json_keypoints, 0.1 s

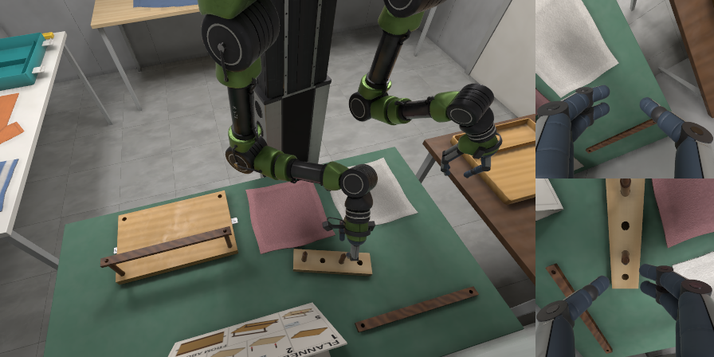R 398 -73 951, 0 0 -100, -92 40 0, 36, tips 0 -27 145, 12 26 147, -12 26 146. L 375 295 1068, 0 0 -100, 72 70 0, 36, tips 0 27 145, 12 -26 147, -12 -26 146. Base. Camera 643 -405 1773, -56 22 -80, 41 91 -4
{"right": {"points": [397.5, -73.0, 1071.0, 423.2, -84.0, 951.0, 371.9, -61.5, 951.0], "thumb": [0.0, -27.3, 145.5], "index": [11.5, 25.6, 146.5], "middle": [-11.5, 26.0, 146.4]}, "left": {"points": [374.4, 294.4, 1187.5, 394.5, 314.0, 1067.6, 354.5, 275.3, 1067.4], "thumb": [0.0, 27.0, 145.2], "index": [11.5, -26.2, 146.8], "middle": [-11.5, -25.5, 146.1]}, "base": [0.0, 0.0, 0.000]}

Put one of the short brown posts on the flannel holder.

{"right": {"points": [397.2, -74.2, 1062.4, 422.9, -85.8, 942.4, 371.5, -62.2, 942.5], "thumb": [0.0, -27.6, 145.5], "index": [11.5, 25.9, 146.6], "middle": [-11.5, 26.3, 146.5]}, "left": {"points": [374.1, 293.9, 1187.7, 394.4, 313.7, 1067.7, 354.2, 274.8, 1067.6], "thumb": [0.0, 27.3, 145.2], "index": [11.5, -25.9, 146.2], "middle": [-11.5, -25.9, 146.2]}}
